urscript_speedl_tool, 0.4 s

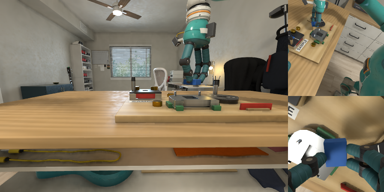R 147 2 338, 1 100 1, 80 -1 60, 26, tips 0 -22 145, 12 21 146, -12 22 146. L -222 -232 165, 88 46 12, 27 -27 -93, 126, tips 0 75 145, 12 -74 147, -12 -74 147. Base. Camera 91, 0 17 99, 100 0 0

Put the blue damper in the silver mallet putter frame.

speedl(in_tool([-0.045, -0.092, 0.010, -0.02, 0.00, 1.14]), a=5) # right
rq_move(232) # right
set_thumb([0.000, 0.000, 0.000]) # right
set_index([0.000, 0.000, 0.000]) # right
set_middle([0.000, 0.000, 0.000]) # right
speedl(in_tool([0.000, 0.000, 0.000, 0.00, 0.00, 0.00]), a=5) # left
rq_move(0) # left
set_thumb([0.000, 0.000, 0.000]) # left
set_index([0.000, 0.000, 0.000]) # left
set_middle([0.000, 0.000, 0.000]) # left
set_base([0.000, 0.000, 0.000])
